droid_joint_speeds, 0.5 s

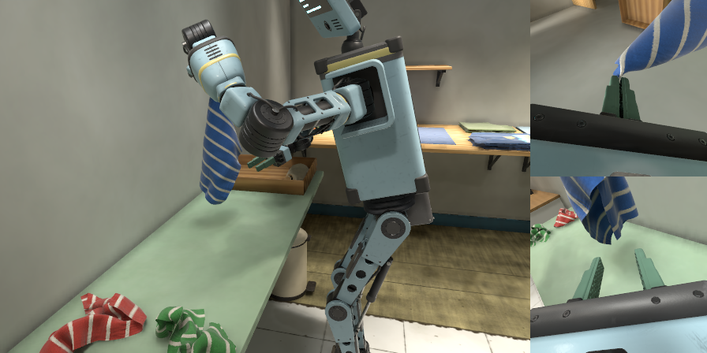R joints 74 21 -100 125 -15 -59 80, 362 111 160, 61 73 -30, 76 -65 -3, 45. L joints 89 64 -38 107 121 -74 -149, 452 237 472, 28 -82 -50, 41 58 -71, 2. Torso joints 486. Base. Camera -32 1307 548, 27 -91 -32, -96 -28 -3

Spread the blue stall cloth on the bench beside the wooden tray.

[-0.09, -0.23, 0.03, -0.14, -0.11, -0.33, 0.06, 0.63, 0.01, 0.00, 0.00, 0.00, 0.00, 0.00, 0.00, 1.00, -0.002, 0.000, 0.000, 0.000]
